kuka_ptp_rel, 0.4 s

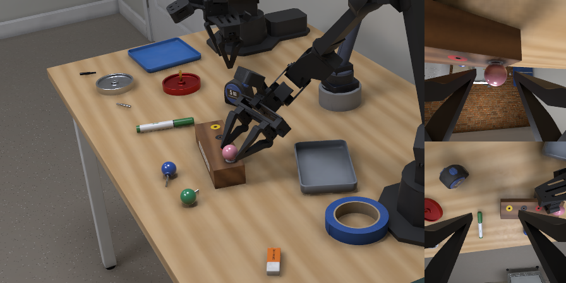R joints 66 45 28 -2 109 69, 288 14 907, 3 -3 -100, 8 100 -3, 66. L joints 70 16 123 -72 62 129, 345 192 789, 82 19 -53, -20 98 4, 54. Camera 732 1346 1516, -25 -83 -50, -94 33 -8

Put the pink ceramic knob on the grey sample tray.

L: PTP_REL {A1 -0.08, A2 0.16, A3 0.04, A4 -0.24, A5 -0.32, A6 0.02}
L: GRIP(38.7)
